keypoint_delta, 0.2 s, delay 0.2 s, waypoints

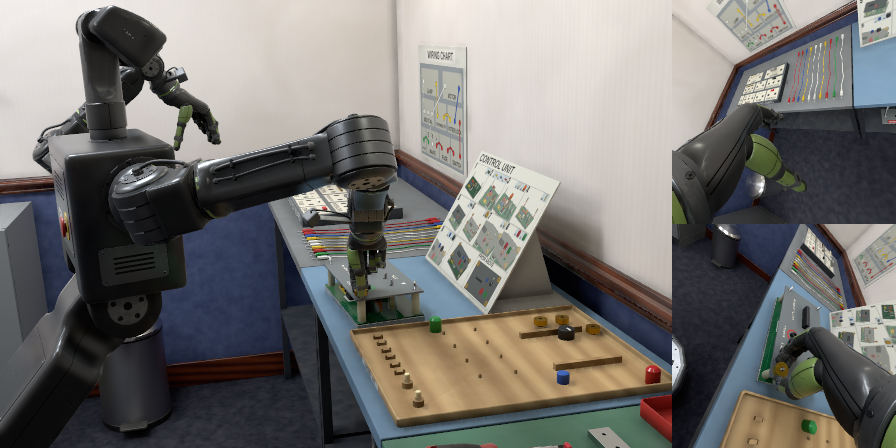R 24 497 1422, 1 100 -1, -3 1 100, 18, tips 14 29 124, 24 62 125, 5 62 125, -10 42 56, -22 41 51. L -351 259 1868, 0 100 -1, -70 -1 -71, 96, tips 15 12 123, 21 -106 124, 4 -106 125, -13 -107 122, -28 -104 102. Base. Camera 579, -1 25 97, 100 5 0

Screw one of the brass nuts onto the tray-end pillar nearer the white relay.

R500502500483500520517500480t503517495i499493498m500491496r500502499l501500500 L500499499500501500500500500 B500500500
